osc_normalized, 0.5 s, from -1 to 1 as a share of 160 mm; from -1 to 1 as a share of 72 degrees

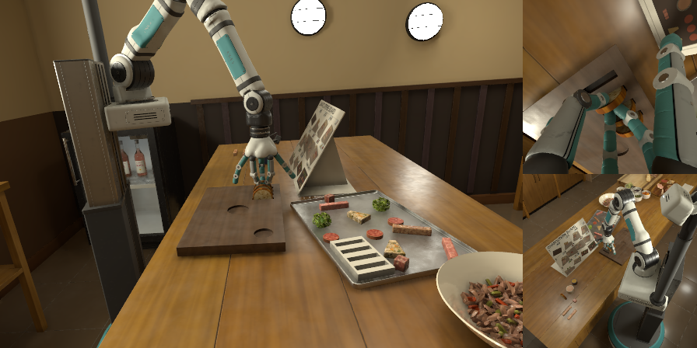R 419 -315 59, -1 2 -100, -26 -97 -1, 11, tips 0 -15 147, 100 -33 140, 8 11 147, -7 10 147, -89 -29 145. Base. Camera 163 -1274 402, 24 92 -30, 96 -27 -7

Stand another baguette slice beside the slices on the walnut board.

[0.004, 0.013, 0.134, 0.000, 0.000, 0.000, 0.71, 0.000, -0.030, 0.000, 0.054, -0.017, -0.043, 0.024, 0.028, 0.002, -0.035, 0.040, -0.004, -0.087, -0.028, -0.054, 0.000, 0.000, 0.000]
